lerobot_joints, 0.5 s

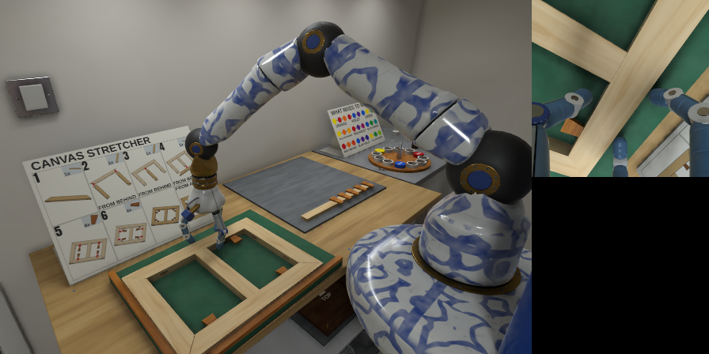R joints -4 57 25 83 -28 46 38, 571 194 841, 1 2 -100, 100 3 1, 72, tips 0 -44 147, 38 22 147, -39 22 147. Torso joints 571. Base. Camera -52 533 1325, 69 -59 -42, -66 -75 -2
{"j1.pos": -4.3, "j2.pos": 56.5, "j3.pos": 25.3, "j4.pos": 82.9, "j5.pos": -28.4, "j6.pos": 45.7, "j7.pos": 37.6, "grip.pos": 51, "thumb_x.pos": 0.0, "thumb_y.pos": -43.8, "thumb_z.pos": 146.9, "index_x.pos": 38.2, "index_y.pos": 22.3, "index_z.pos": 146.8, "middle_x.pos": -38.6, "middle_y.pos": 22.2, "middle_z.pos": 146.5, "t1.pos": 570.6, "forward.pos": 0.0, "left.pos": 0.0, "turn_left.pos": 0.0}

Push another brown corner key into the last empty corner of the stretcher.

{"j1.pos": -0.8, "j2.pos": 48.1, "j3.pos": 25.8, "j4.pos": 91.6, "j5.pos": -29.3, "j6.pos": 41.6, "j7.pos": 35.2, "grip.pos": 42, "thumb_x.pos": 0.0, "thumb_y.pos": -34.8, "thumb_z.pos": 146.9, "index_x.pos": 31.2, "index_y.pos": 18.1, "index_z.pos": 146.8, "middle_x.pos": -31.5, "middle_y.pos": 18.0, "middle_z.pos": 146.5, "t1.pos": 570.7, "forward.pos": 0.1, "left.pos": 0.0, "turn_left.pos": 0.0}
